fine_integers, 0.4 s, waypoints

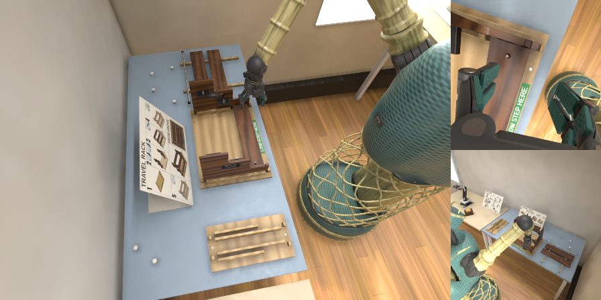R 677 -206 113, 0 0 -100, -98 -20 0, 88. Base. Camera 783 598 1059, 1 -49 -87, -100 -3 0
67688,-20628,11258,-24273,19866,8,8832,0,0,0

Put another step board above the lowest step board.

72387,-34818,10527,-24312,19931,-6,8832,-17,0,-2
